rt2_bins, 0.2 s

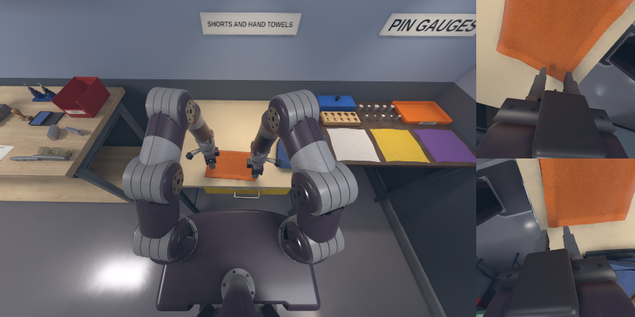R 375 -86 871, 1 0 -100, 100 -3 1, 30. L 430 137 872, 1 1 -100, -97 -26 -1, 36. Base. Head 0 58. Camera 12 0 1592, 53 0 -85, 0 -100 0

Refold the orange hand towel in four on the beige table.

0 128 128 129 128 128 128 173 129 128 128 128 128 128 156 128 128 128 128 128
